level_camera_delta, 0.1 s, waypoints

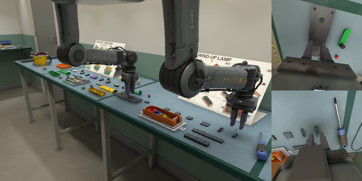R 411 391 695, 0 100 0, 71 0 -70, 24. L -32 401 1084, 0 100 0, 70 0 71, 28. Base. Camera 1245, 0 34 94, 100 0 0

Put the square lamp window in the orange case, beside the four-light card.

R500510499500500500500 L501500499501501500500 B500500500
